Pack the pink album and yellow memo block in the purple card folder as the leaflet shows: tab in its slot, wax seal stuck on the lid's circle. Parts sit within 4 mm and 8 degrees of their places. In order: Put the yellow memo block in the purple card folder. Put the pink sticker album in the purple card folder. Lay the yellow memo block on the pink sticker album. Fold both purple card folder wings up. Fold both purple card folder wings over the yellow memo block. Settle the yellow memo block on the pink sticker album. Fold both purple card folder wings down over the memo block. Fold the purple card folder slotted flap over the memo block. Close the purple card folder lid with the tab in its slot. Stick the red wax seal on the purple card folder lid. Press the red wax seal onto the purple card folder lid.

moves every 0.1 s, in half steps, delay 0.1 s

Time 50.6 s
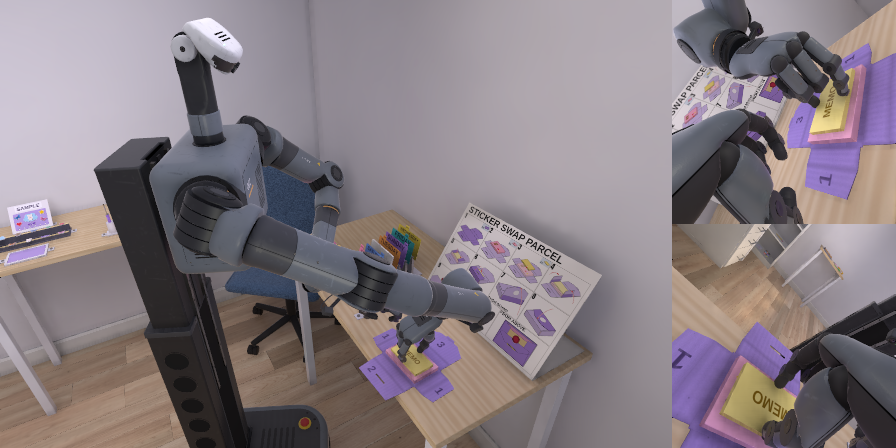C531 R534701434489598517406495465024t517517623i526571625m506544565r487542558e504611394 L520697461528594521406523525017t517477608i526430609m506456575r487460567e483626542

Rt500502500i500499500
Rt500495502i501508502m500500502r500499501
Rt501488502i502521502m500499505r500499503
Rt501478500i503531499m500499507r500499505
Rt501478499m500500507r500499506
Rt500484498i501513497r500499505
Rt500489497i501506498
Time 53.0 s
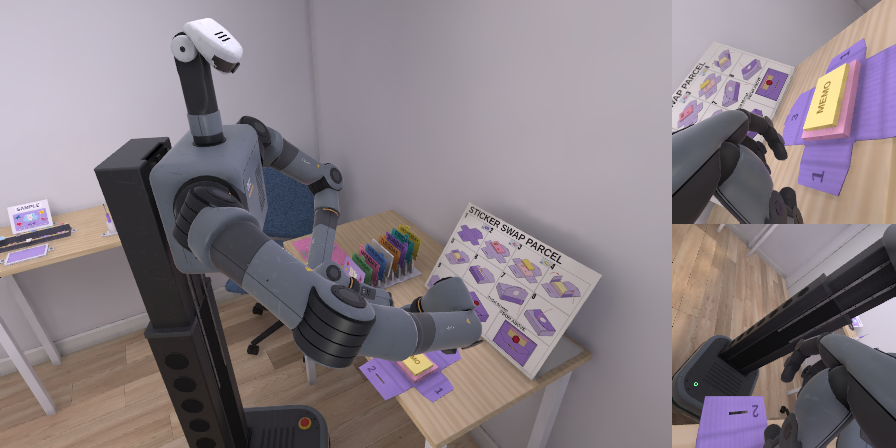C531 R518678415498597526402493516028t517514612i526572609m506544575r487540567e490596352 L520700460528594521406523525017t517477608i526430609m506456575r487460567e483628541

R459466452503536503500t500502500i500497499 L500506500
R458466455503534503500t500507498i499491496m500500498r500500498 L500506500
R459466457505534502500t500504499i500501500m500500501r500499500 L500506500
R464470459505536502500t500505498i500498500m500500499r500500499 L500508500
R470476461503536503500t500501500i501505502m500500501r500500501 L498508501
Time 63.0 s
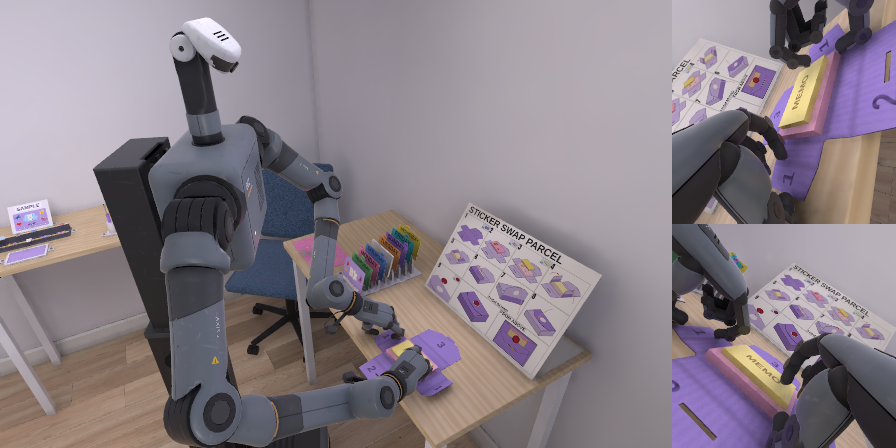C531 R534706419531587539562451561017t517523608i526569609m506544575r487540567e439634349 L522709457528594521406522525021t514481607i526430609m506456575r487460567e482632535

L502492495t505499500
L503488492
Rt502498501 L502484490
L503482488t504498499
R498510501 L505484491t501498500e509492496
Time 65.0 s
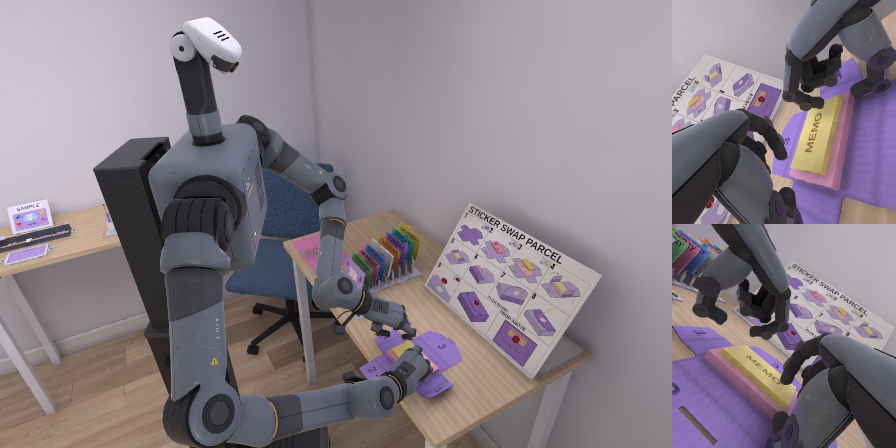C531 R535706419531587539563451560017t517523607i526569609m506544575r487540567e438635349 L527701448528594521406523525017t517477607i526430609m506456575r487460567e485630530

L474534549e483500536
L480532533e486504522
L489528516
R499508503502498499500t501500501 L498518505
hold
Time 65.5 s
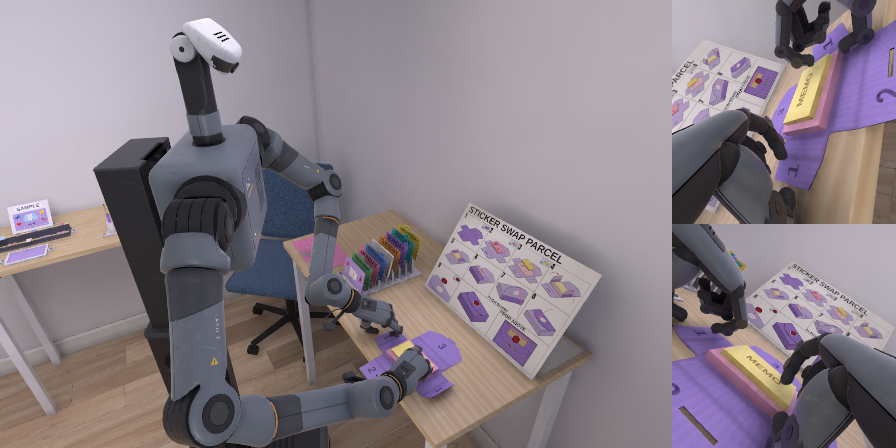C531 R535706419531587539563451560018t517522607i526569609m506544575r487540567e438635349 L521709458529594521406523526017t517477607i526430609m506456575r487460567e482631537

R498508501502500499500
R499508503 Lt501501501
hold
L505504498
Rt502499500 L509504496t502501502
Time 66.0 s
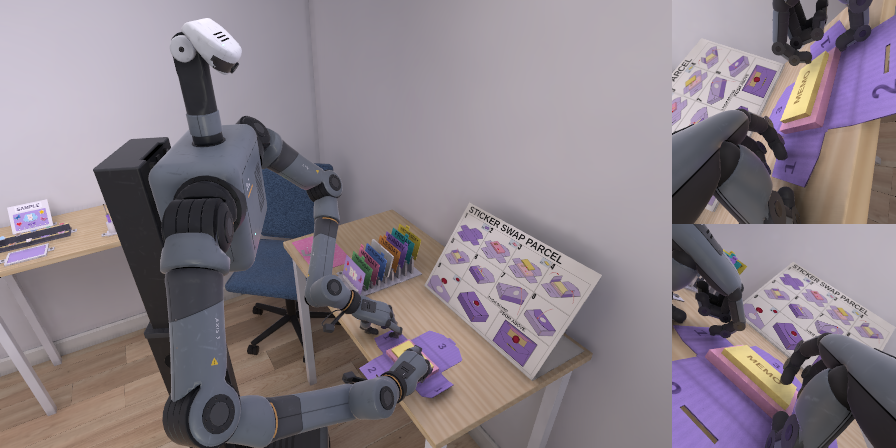C531 R534706419531587539563451560017t517523608i526569609m506544575r487540567e439635348 L521709458528594521406523526017t516476607i526430609m506456575r487460567e482631537

L510504493
L509504491500500500500
Rt502499500 L507506490
L507506490
L506504493t504500501
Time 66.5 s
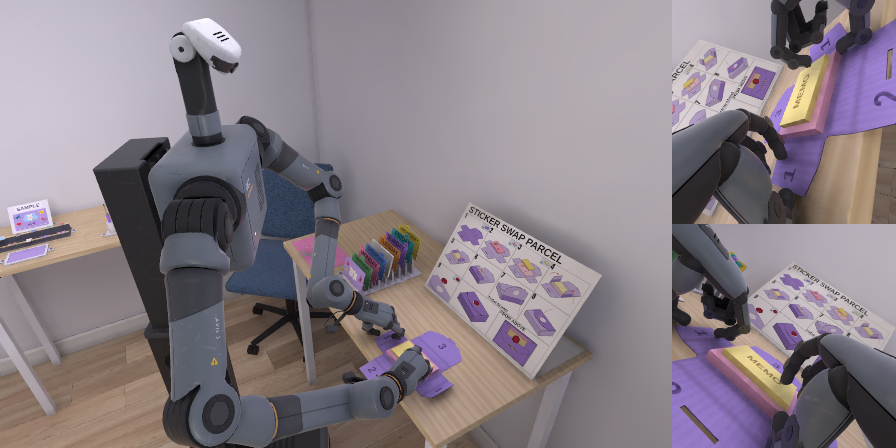C531 R534706419531587539563451560017t517523608i526569609m506544575r487540567e439635349 L522709457528594521406522526018t516477608i526430609m506456575r487460567e483631536

Rt502499500 L507502495
R500508500 L506500493
L504498494t505499500
L504496494t506498499
L503492492
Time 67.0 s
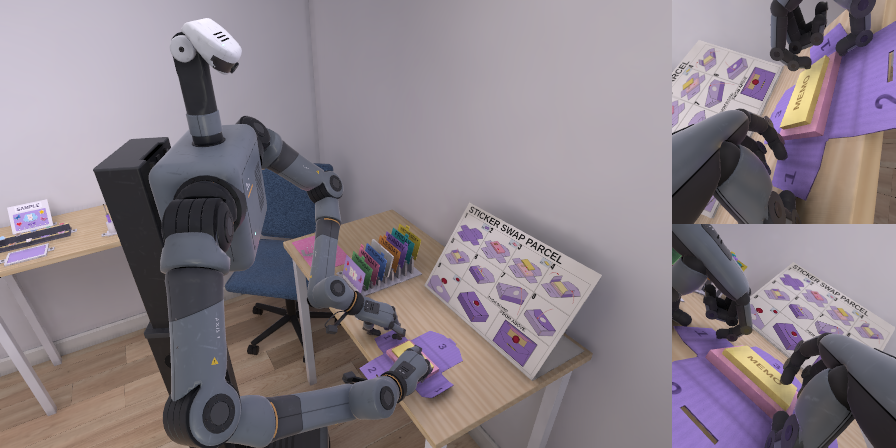C531 R534706419531587539563451560017t517523607i526569609m506544575r487540567e439635348 L522709456528594521406522526019t516479609i526430609m506456575r487460567e483631535

L504486489t505497499
L505482487
L505482487t504496498
L505484487
R499508503 L508486488t500498499
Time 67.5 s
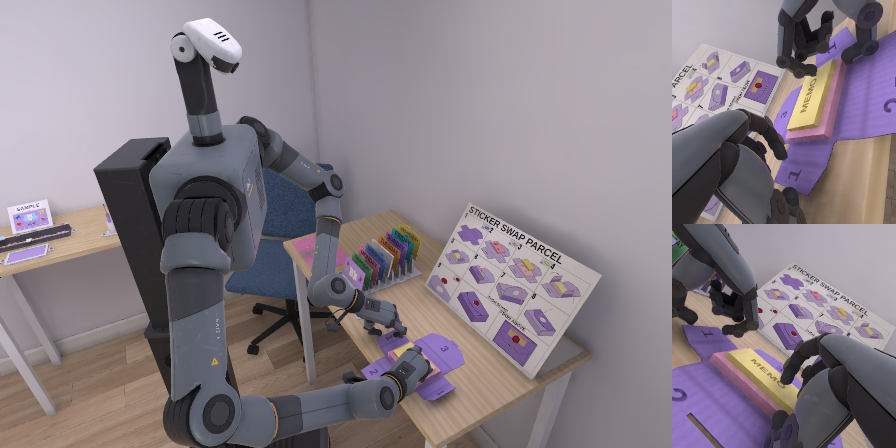C531 R534706419531587539563451560017t518523607i526569609m506544575r487540567e438635348 L523705455528594521406523526018t520477608i526430609m506456575r487460567e483631535

L510488489t497501500
Rt500498501 L511488486t496501500e510492489
L512488482
Rt500498501 L511490480
L511492480
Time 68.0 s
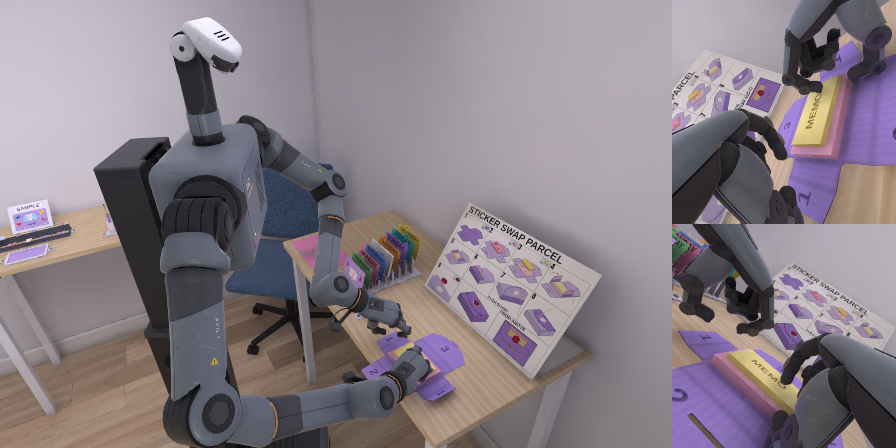C531 R534706419531587539563450560017t518523608i526569609m506544575r487540567e438635349 L525702451529594521406523526017t518476607i526430609m506456575r487460567e485630532

Rt500498500 L513492481
L513492481
L510496487
hold
hold
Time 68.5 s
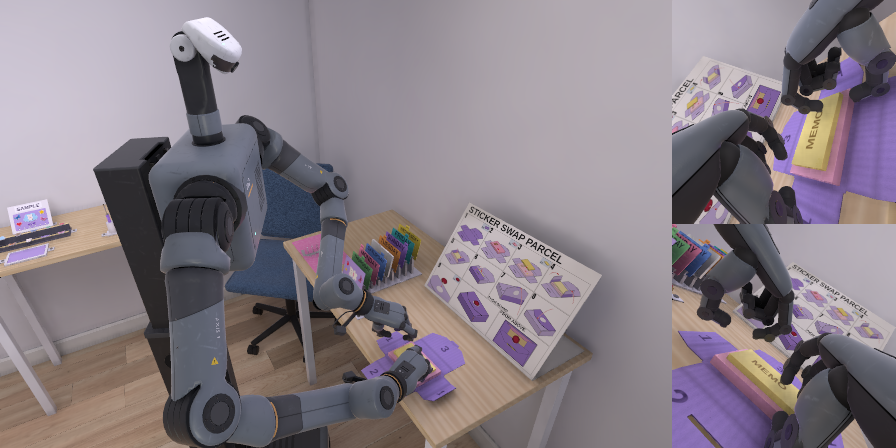C531 R534706419531587539563450560017t518523607i526569609m506544575r487540567e438635349 L528700446528594521406523526017t517477607i526430609m506456575r487460567e486630528

Rt500499501 L500500500
hold
Rt500499500
L501502497
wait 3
L493512518500502500500
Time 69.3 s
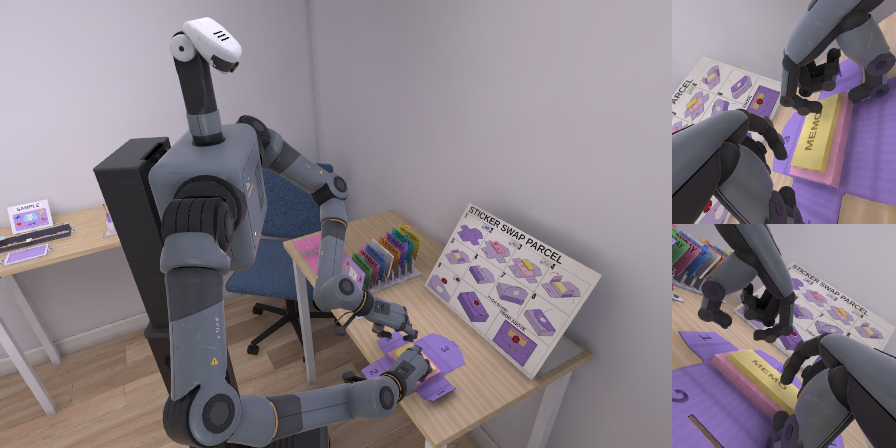C531 R534706419531587539563451560017t517523607i526569609m506544575r487540567e438635349 L528700446528594521406523526017t517477607i526430609m506456575r487460567e486630528

L484526538e491498530
L478534549500502500500e488498536
L477536547e485500535
L483532531
L493528514
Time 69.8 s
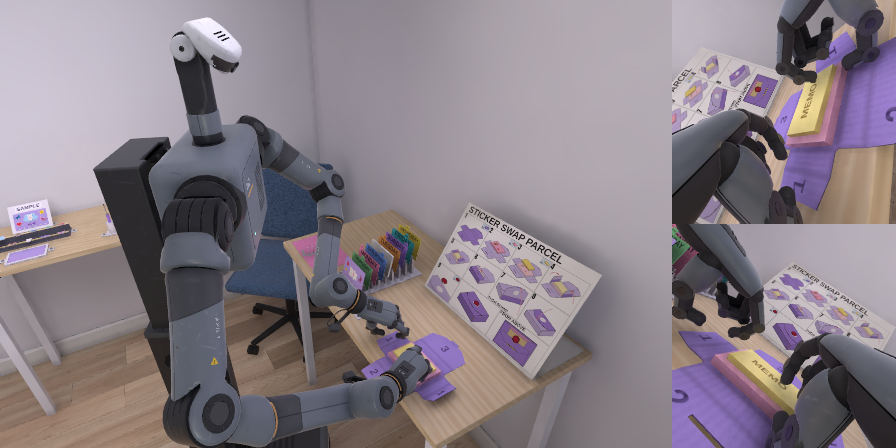C531 R534706419531587539563451560017t517523607i526569609m506544575r487540567e438635349 L524706455529594520407523528017t517477607i526430609m506456575r487460567e484630535

L499516503
Lt500501501
Rt500498500
Lt501502502
hold
L503504497t501503502
L506504493t502503502
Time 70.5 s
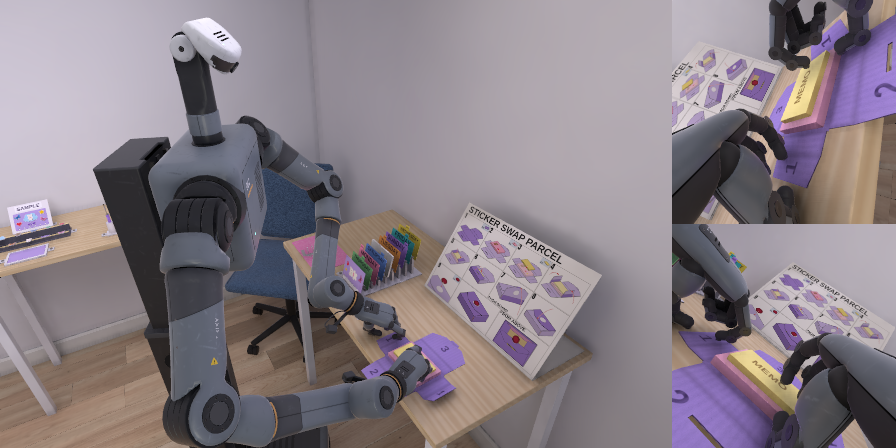C531 R534706419531587539563450560017t517523607i526569609m506544575r487540567e438635349 L523709457529594520407523528016t516476606i526430609m506456575r487460567e483631536

L507504490t502503502
Rt500498500 L506506489t503502502
L506506489
Rt501497500 L506506489
L505504491t504501502
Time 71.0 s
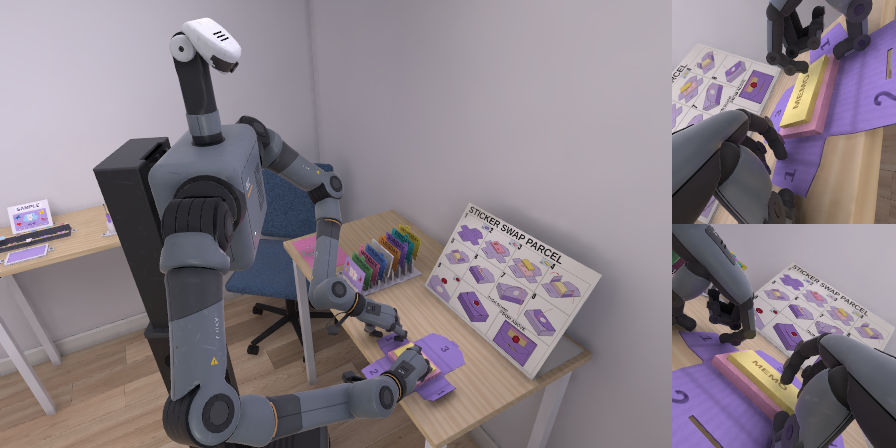C531 R534706419531587539563450560017t517523606i526569609m506544575r487540567e438635349 L524709455529594520407522528018t515478608i526430609m506456575r487460567e483631534

L506502493
L504500494t506500501
R498510496 L504500494t506499500
Rt501497500 L503496492
R499510498 L503494492t506497499
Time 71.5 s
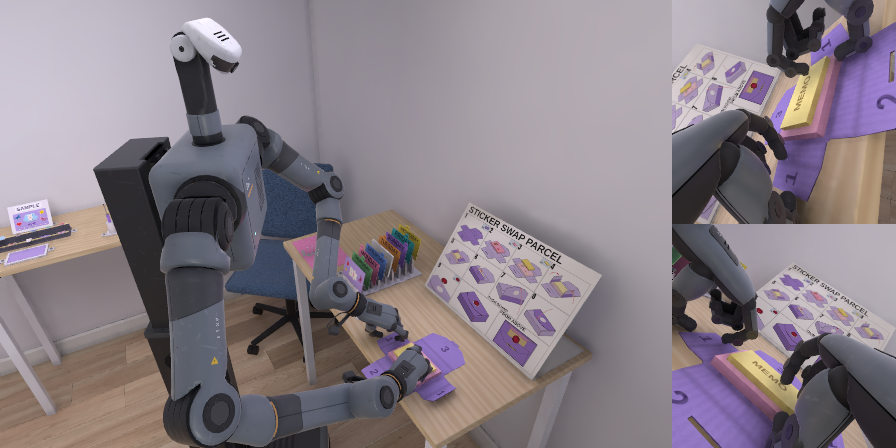C531 R534706419531587539563450560018t517522606i526569609m506544575r487540567e438635349 L524708454528594521407522528020t516480609i526430609m506456575r487460567e483631534

L502488490
L503484488t504496498
Rt501497501 L505482487t504495498e511492495
L506484484t504494498
R499510503t502497500 L508486483t504494498
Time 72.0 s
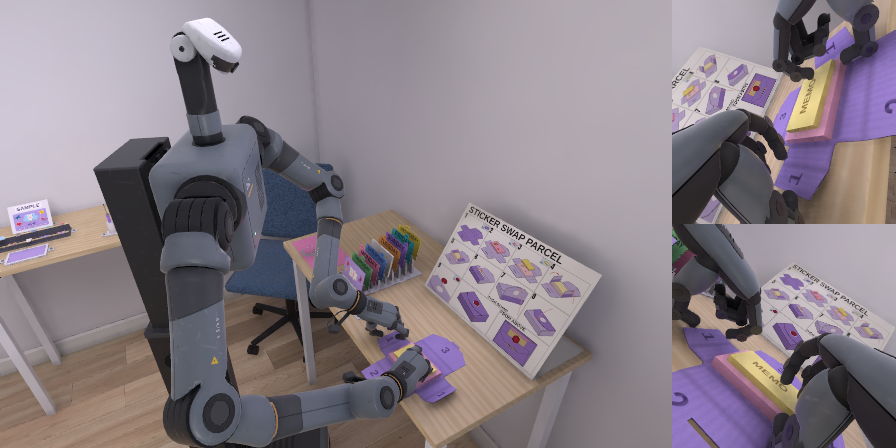C531 R535705419531587539563451560019t516521606i526569609m506544575r487540567e439634348 L524706454529594521407523528020t518480609i526430609m506456575r487460567e484630534

L509486481t504494498
L512486477t504494498
Rt503497500 L513488475
L515492476
L514492478t500499500
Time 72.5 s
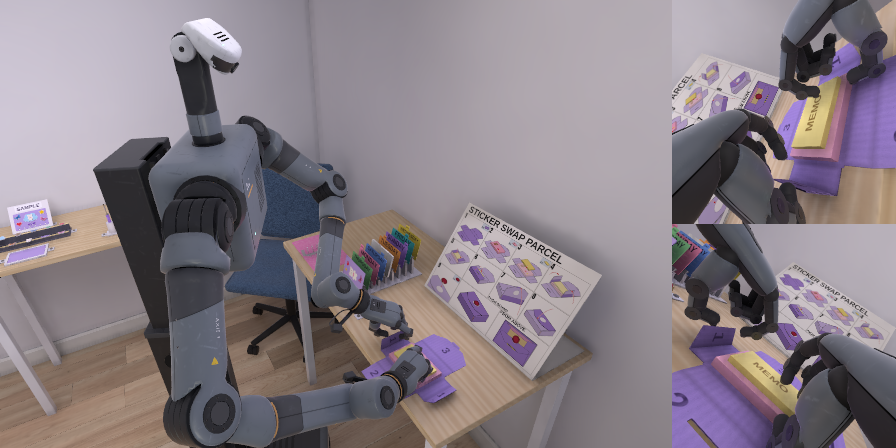C531 R535705419531587539563451560020t516520606i526569609m506544575r487540567e439635348 L526702449529594520407523528014t520474606i526430609m506456575r487460567e486630531

L513492479t497503501
L512492482t496504502
L507496486
L504498494
hold
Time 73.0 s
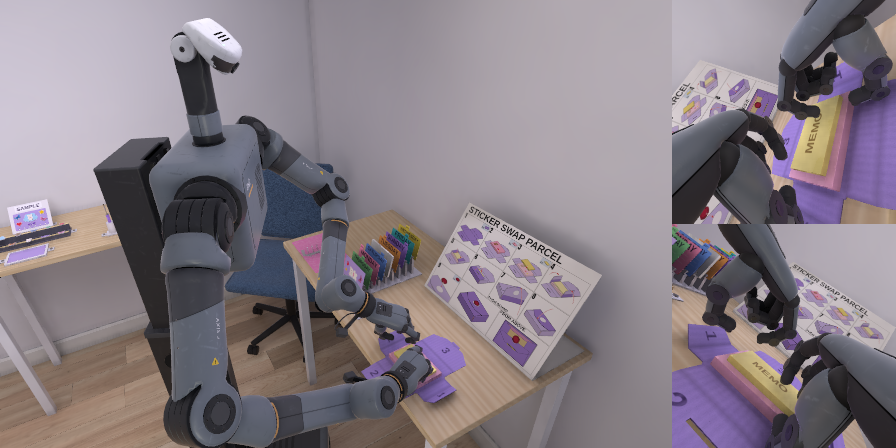C531 R535705419531587539563451560020t517520606i526569609m506544575r487540567e439634348 L529700444529594520407523528017t518476607i526430609m506456575r487460567e487630527

hold
R502480486489498496500 L498488514
R509452472477494493500 L497478528e504482533
R524452476473486492500t500501501 L501482537500502500500e504478538
R531474486473478492500t499504500 L505494541e499482538
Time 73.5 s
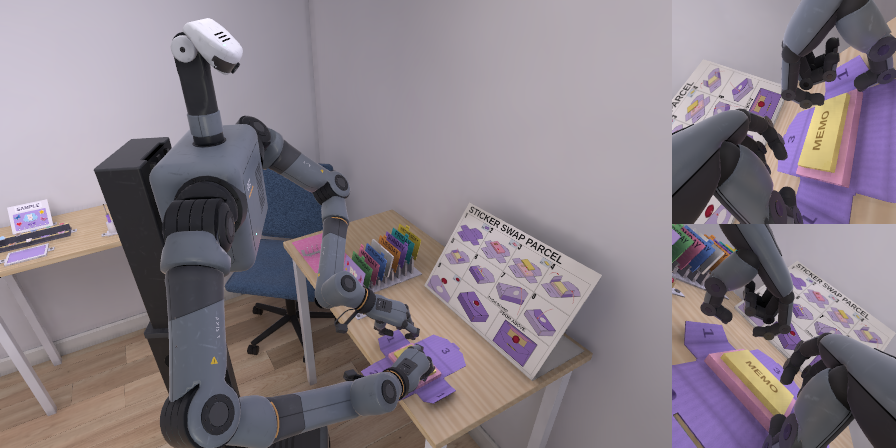C531 R536701416532589532560455566021t519519606i526569609m506544575r487540567e440629344 L529697447529594520407523528017t517477608i526430609m506456575r487460567e487629530

R537488490475474493500 L510506542e496488535
R538496492475472493500t499503501 L513512538e495490528
R539498489475472493500 L513520534
R543500488478474494500 L510524528
R562512481483480497500 L506530519
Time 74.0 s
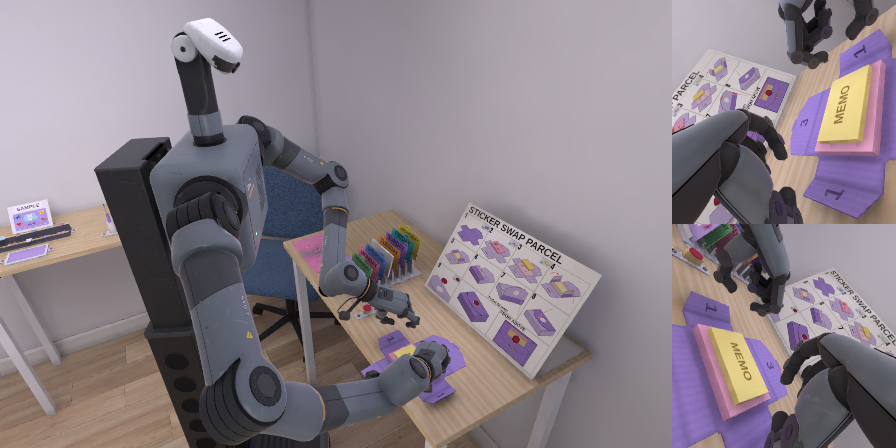C531 R545697412532593517540470587017t518523608i526569609m506544575r487540567e461614340 L532699457529594520407523528017t517477608i526430609m506456575r487460567e487625539

R578528479490488498500 L504534509
R564554487495494498500 L505538507
R536570502 L507534501
R502550523 L513520481e507506475
R481516541 L519506463e513504461
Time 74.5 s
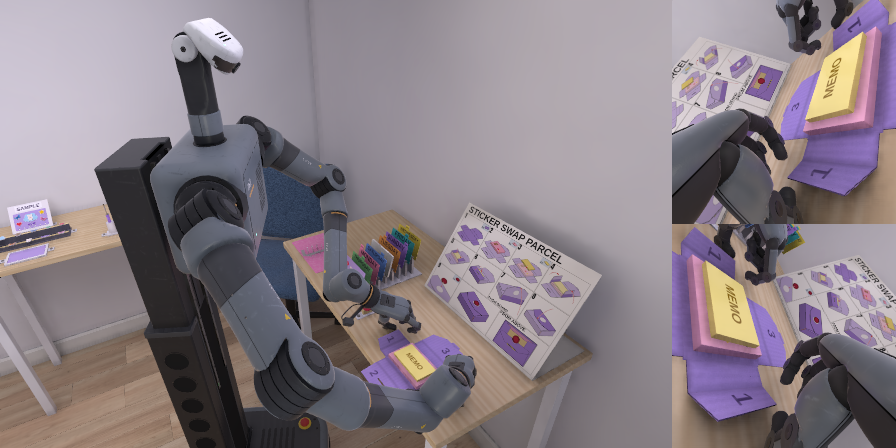C531 R561707409533594512530477593017t518523608i526569609m506544575r487540567e475618350 L534708460529594520407523528017t517477608i526430609m506456575r487460567e484628538

R476500539 L520492461
R481490532 L518486470
R486482528 L515480474
R483478531 L516478473
R480486533t502502500 L515484469
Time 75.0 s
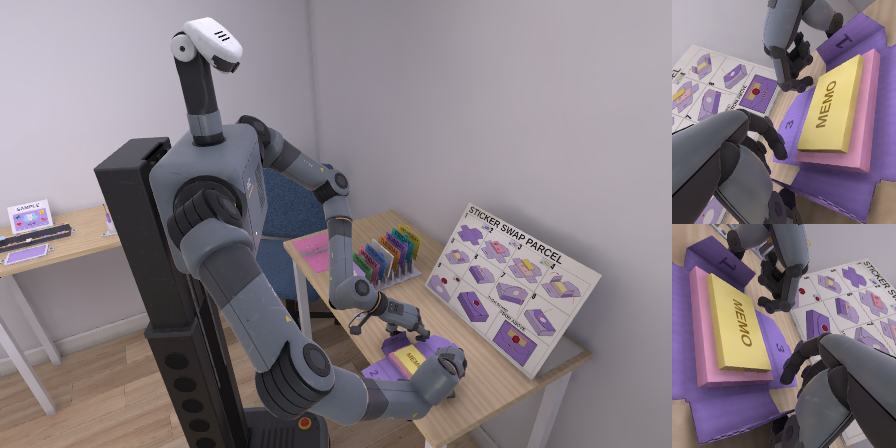C531 R557707417533594511530478593019t516521608i526569609m506544575r487540567e475618350 L538706452529594520407522529018t516478608i526430609m506456575r487460567e487628530

R482498530 L514494472t504499499
R499508503t505503500 L501504502
R517502469t504502500 L484502533498500501500t505501501e496492537
R507470456 L481478532495508504500t504501501e502476549
R480446459501500502500t499500500 L491452510493516505500t501501501e509464546
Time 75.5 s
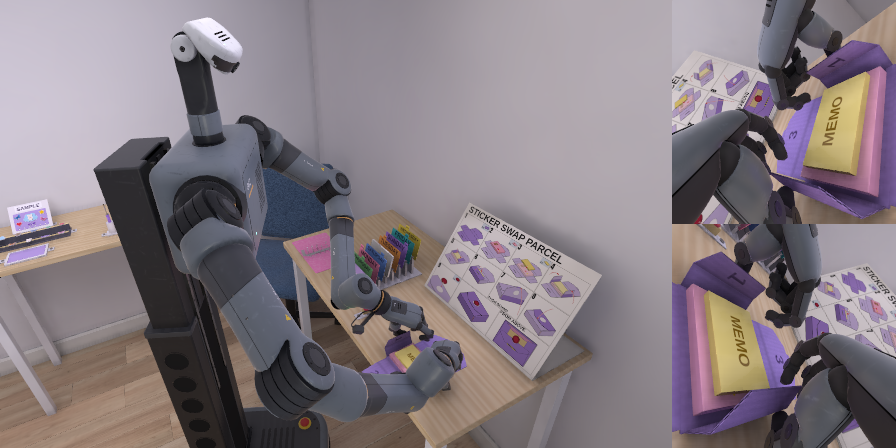C531 R556705418533594512530478593017t518523608i526569609m506544575r487540567e475617349 L539704451528594520407522529017t518477607i526430609m506456575r487460567e488628531

R446452463502502505500 L501454488492524508500t499500500
R424476466506504513500 L508472474489530509500t498500500
R421494476507506521500 L514480468487532510500
R424504487510508528500 L518482470488532512500
R426508491512510532500 L516482471488532512500
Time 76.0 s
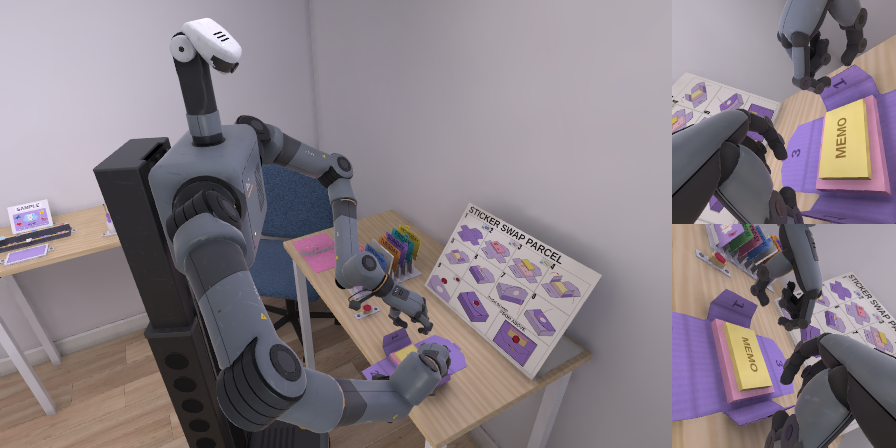C531 R542696409525596514534477591017t518523608i526569609m506544575r487540567e466606338 L539694447525597505414519548017t517477607i526430609m506456575r487460567e491619539

R426510491510510533500 L514482472488532512500e517466503
R429518497509508531500 L515480469487532510500e521464497
R434526503511508530500 L513482470489530509500e520468496
R436534509512508532500 L510488483492518508500
R446534511511506530500 L504494494
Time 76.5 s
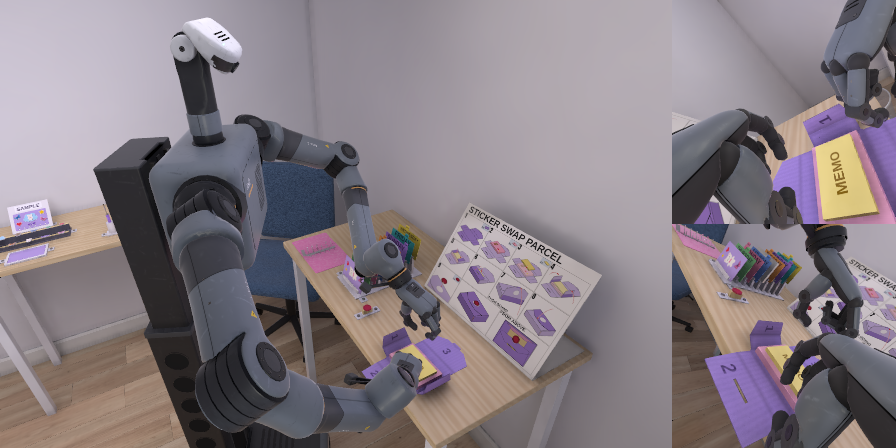C531 R521701408499597523548480585017t517523608i526569609m506544575r487540567e462602335 L543690438514598489430518569017t517477607i526430609m506456575r487460567e496610539

R467522510506502519500
R488508503
R498500501500500500500
hold
hold
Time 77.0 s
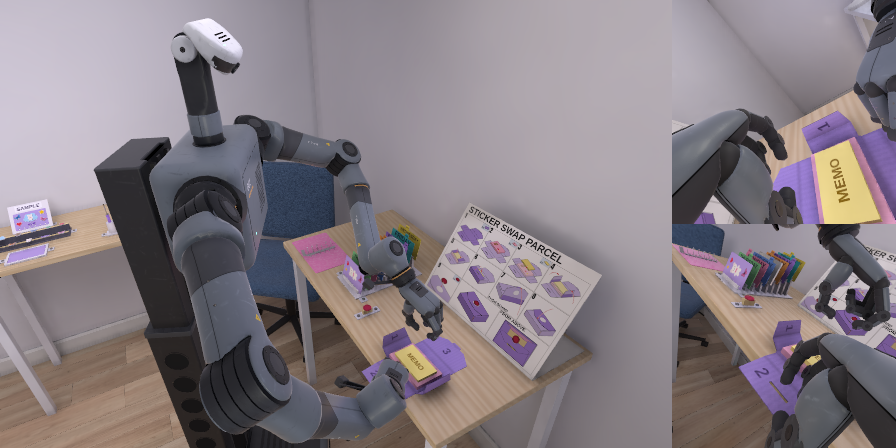C531 R514705410486595529553483583017t517523608i526569609m506544575r487540567e462604336 L543689437512598487431517571017t517477607i526430609m506456575r487460567e496609539

hold
hold
hold
R498498501 L498500501
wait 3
Lt502508508i499507502m500502504r500502505
Lt504508508i499506502m500497509r500498508
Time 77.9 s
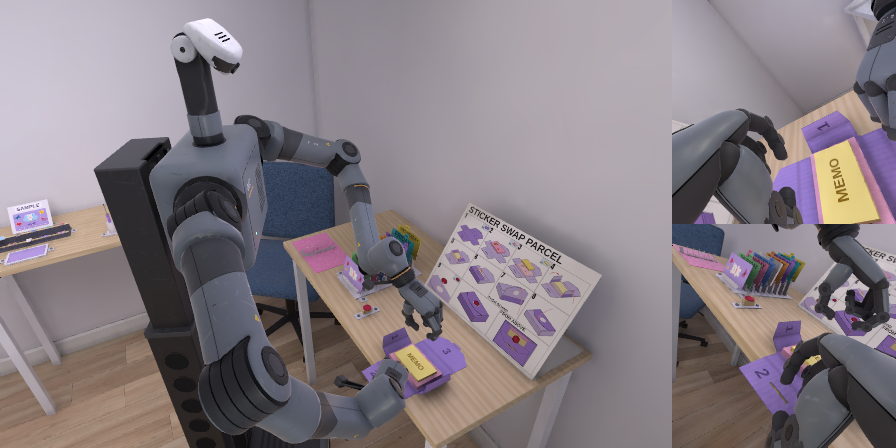C531 R513705410486595529553483583017t517523608i526569609m506544575r487540567e462603336 L543689437512598487431517571017t517477607i526430609m506456575r487460567e496609539

Lt504515507i499504502m500496509r500498509
Lt504518505i501488504m500496509r500497509
Lt502518504m500495509r500496509
Lt500517501i501487503m500494509r500495509
Lt498517499i501486502m500493509r500495509
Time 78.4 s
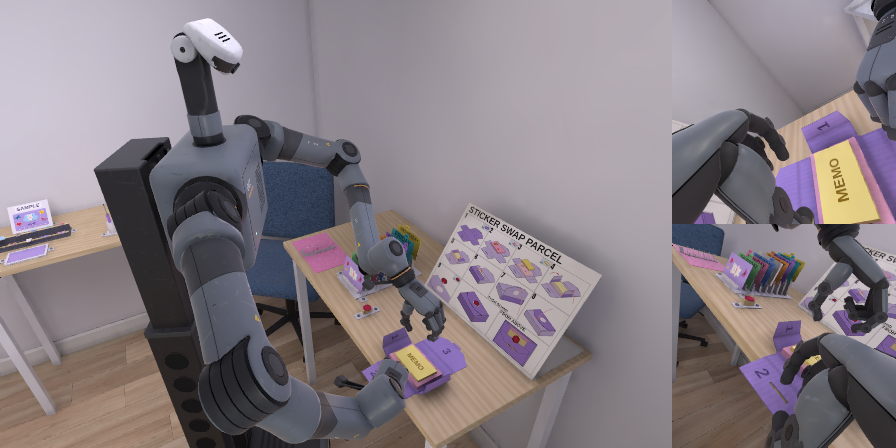C531 R513705410486595529553483583017t517523608i526569609m506544575r487540567e462603336 L543689437512598487431517571043t522499619i526426614m506452588r487457580e496609539

Lt498515498i501486501m500492508r500494508
Lt499510499i501486500m500492508r500493508
Lt499507499i501485499m500491507r499492508
Lt500505499i502485498m500490507r499492507
Lt500505499i502485497m500489506r499491507
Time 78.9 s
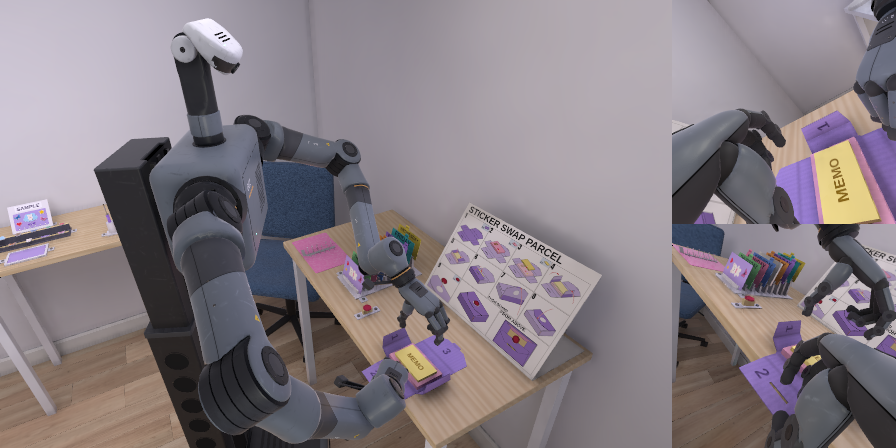C531 R513705410486595529553483583017t517523608i526569609m506544575r487540567e462603336 L543689437512598487431517571080t520519617i528405616m506440602r486447594e496609539

R502500499502502499500t500503500i500497500 Lt500504499i502486496m500489506r499490506
R514496487507514495500t500505500i500495500 L499504503501504502500t500504499i502486495m500488505r499490506
R526494475509526491500i500495500 L499506507501508502500t499506497i501486494m500490504r499489505
R531494467511532491500i500496500 L498508510501508502500t499505497i501489495m500493504r499491504
R534494468513532490500 L497508508502508504500i501492497m500495504r500494504
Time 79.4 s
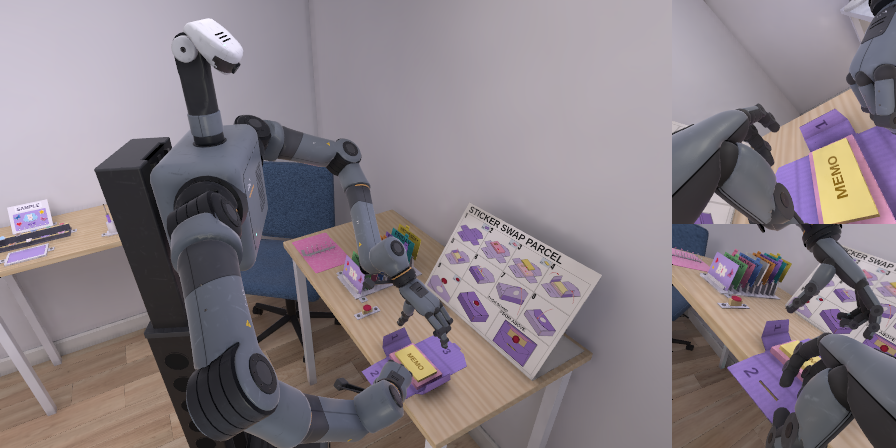C531 R517705408492594534560478576011t517527608i526565609m506544575r487540567e457606334 L543690438511599487433517573096t520526616i531381609m506422611r485432604e497608540

R532494468513532490500t500502500 L499508507502508504500t500502499i501494498m500496503r500496504
R535494469513532490500t500501499i500496499m500500499r500500499 L499508507502508504500i501495498m500496503r500497503
R539496470512532488500t500499500i500501500m500500501r500501500 L497510508501508506500i500495498m500496503r500497503
R543500474510532489500t499500500i500501500r500500501 L499508507500508504500i501495498m500496503r500496503
R555510491508520492500m500500501r500500501 L499508507502508504500i501496498m500496503r500496503
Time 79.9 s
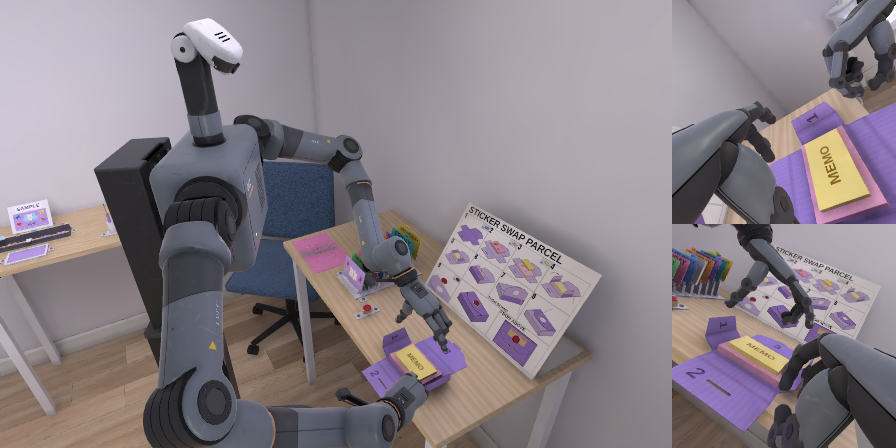C531 R527703400512589544577463553007t518529607i525561609m506544574r487540566e441615335 L542692440506599488438513578096t519531613i532370605m506415617r485424610e498606540

R567518512503508497500t500501500 L498510510502508504500i501496498m500496503r500496503
R574522524 L499510507502510504500i501495497m500496503r500496503
R567522523 L501510508502508504500i501496497m500496502r500496503
R541512514 L500506504i501495496m500495502r500496503
R511504506 L498502501501502502500i501496496m500495502r500496502
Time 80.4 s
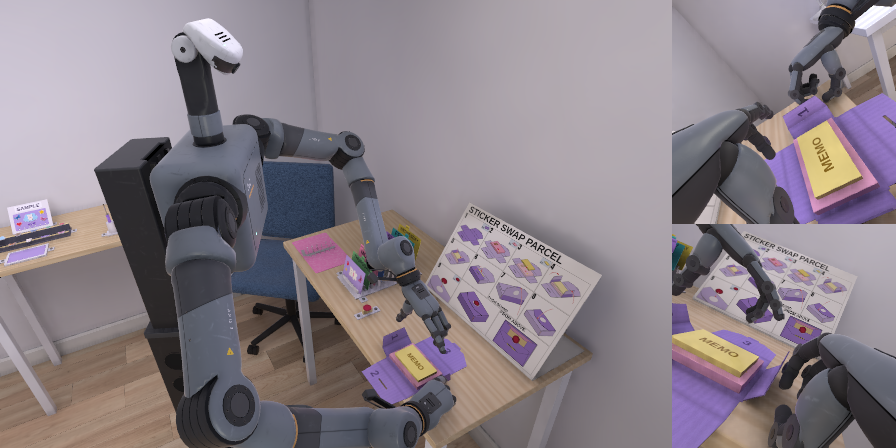C531 R544707401519587546580459544007t517530608i525563609m506544575r487540567e450625342 L542695442502599489444510582096t519530614i533362601m506408622r484417615e499603539

Lm500495502r500496502
Li500498498m500496501r500495502
R500502500 L500504500i500499499m500498501r500495502
L501524502497500499500r500495502
Rt499498500 L502544499497500497500r500495501
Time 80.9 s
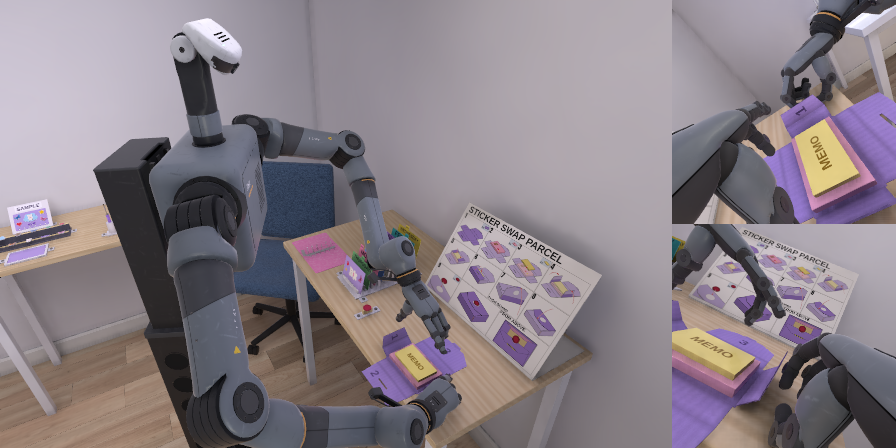C531 R545707402519587545580459544006t518531607i525563609m506544575r487540567e451626343 L541695442501599489445510583096t519530614i533357596m506401624r483410619e500602538

L505544491r500495501
L510530478r500495501
L516514471r500496501
L518504466503500501500t500501499
L517500469510500507500
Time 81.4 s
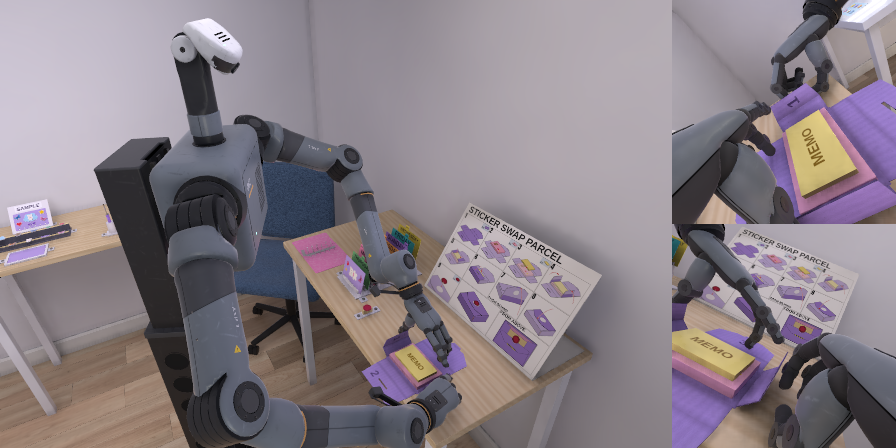C531 R546707402519587545580459544007t517530607i525563609m506544575r487540567e451626343 L543704438502599488445512583096t519531613i533357596m506401625r483402621e498612533

R499502498 L513504475516500511500t500501499
L510510487515498509500t500499500
L504516498510498507500t500498502
Lt500495504
Rt499498501 L499506503503500501500t501494504
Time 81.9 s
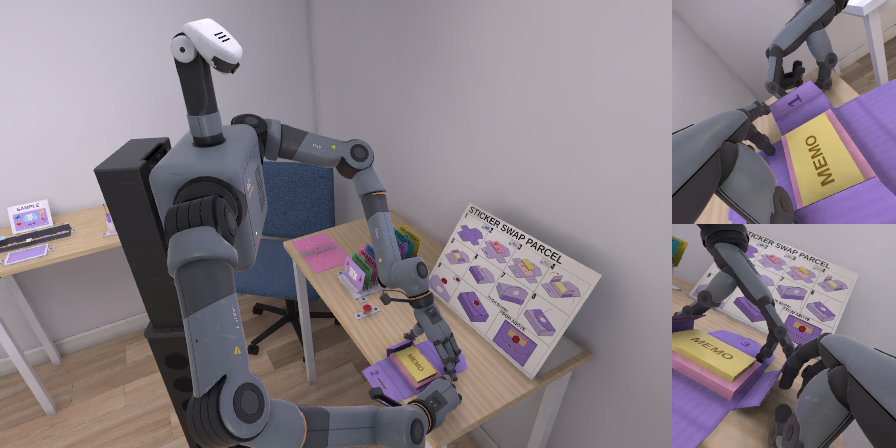C531 R545707402519587545580459544007t517530607i525563609m506544575r487540567e451626343 L546706433495600497444499583096t519532612i533357596m506401625r483401621e505602519

Lt500498501
Lt500503498
Lt499504497
Rt500499501 Lt499506496m500501501
Lm500502501
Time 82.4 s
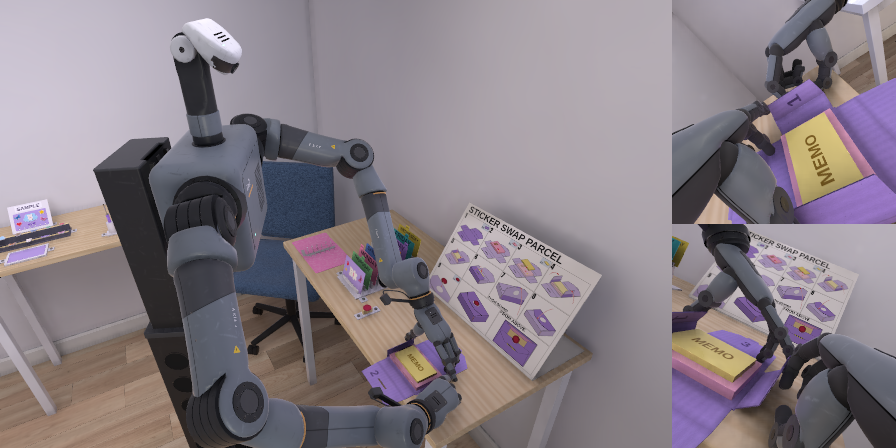C531 R545707402519587545580459544007t517530608i525563609m506544575r487540567e451626343 L546706433495600498444499583096t520528615i533357596m506400624r483401621e505602518

Lt499505496
R494502507500502500500 Lt500504497
R486498517500506500500 Lt500501499
R482494523502506499500t501499500 Lt500498502
R486490522502504499500 Lt500496503m500500501
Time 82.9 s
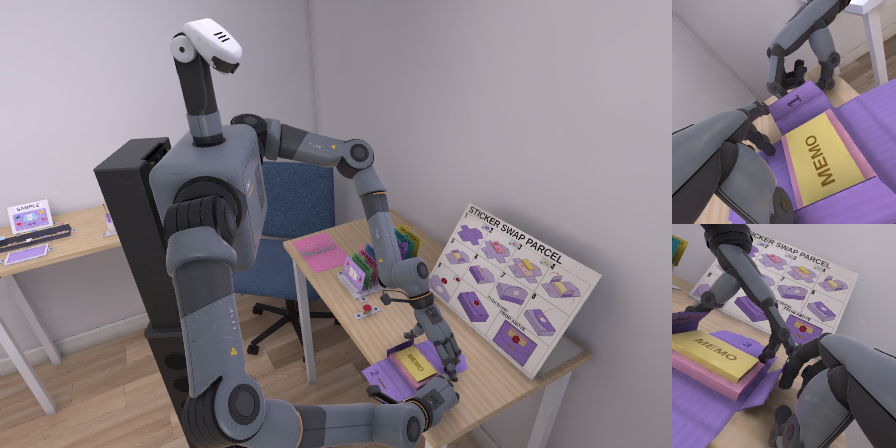C531 R544707403520587545581460542008t517529608i525563609m506544575r487540567e449627343 L546706433496600498445499583096t519534611i533357596m506401625r483401621e505602518

R491490519t500501499
R492496521 Lt500496502
R497498517 L499508503
R499500507 Lt500499500m500500499
Lt500505497m500499499
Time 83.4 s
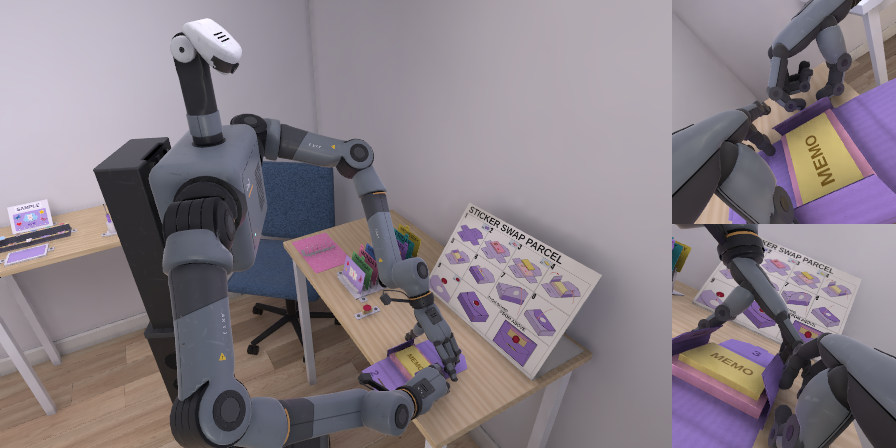C531 R541706409521587545582459541007t517530608i525563609m506544575r487540567e444629344 L546706433496600498444499583096t519527616i533357596m506401625r483401621e505602518

R500502500 Lt500504498
Lt500504498m500501500
Lt500503498m500501501
Lt500502498m500502502
R500504500 Lt499503497m500503503
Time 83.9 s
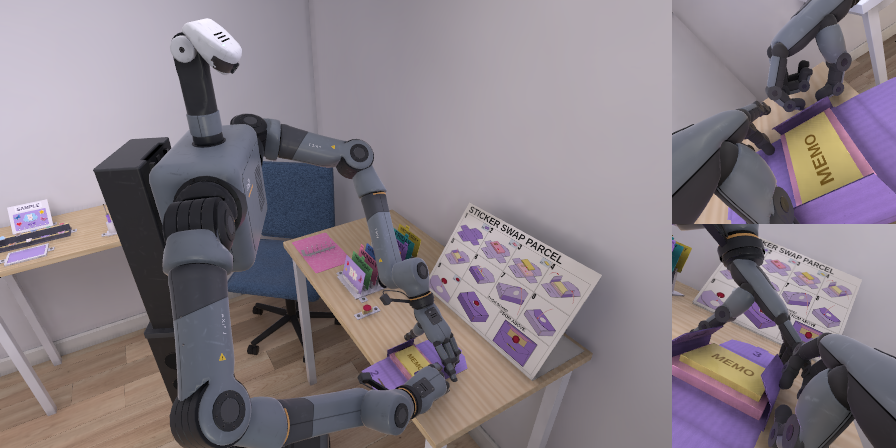C531 R541706409521587545582459541007t517530608i525563609m506544575r487540567e444629344 L546706434495600498445499583096t519530614i533357596m506400624r483401621e505602518

Lt500502498m500503503
Lt500499501
Ri500500501 Lt500496503
Lt500495504m500501500
Lt500494504i499506507m500500498
